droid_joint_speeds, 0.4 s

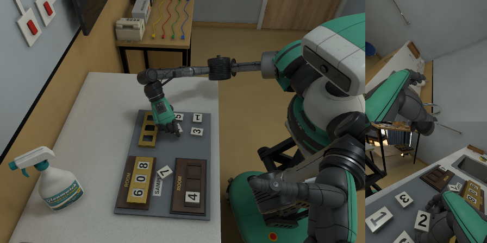R joints 77 30 -45 66 99 -106 -50, 531 -155 36, -32 -2 -95, -2 100 -1, 36, tips 15 11 124, 15 82 125, 6 43 74, -10 40 66, -21 39 59. L joints 88 0 13 113 -34 -98 90, 514 400 497, 100 -1 8, -3 -95 30, 96, tips 15 12 123, 21 -106 124, 4 -106 125, -13 -107 122, -28 -104 102. Torso joints 206. Base. Camera 641 479 823, -14 -63 -76, -98 21 0

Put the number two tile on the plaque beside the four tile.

[-0.02, 0.00, 0.00, 0.00, -0.01, 0.01, -0.02, 0.64, 0.000, 0.008, 0.000, 0.000, -0.007, 0.000, 0.000, 0.000, 0.000, 0.000, 0.000, 0.000, 0.000, 0.000, 0.000, 0.00, 0.00, 0.00, 0.00, 0.00, 0.00, 0.00, 0.00, 0.000, 0.000, 0.000, 0.000, 0.000, 0.000, 0.000, 0.000, 0.000, 0.000, 0.000, 0.000, 0.000, 0.000, 0.000, 0.000, 0.000, 0.000, 0.000]
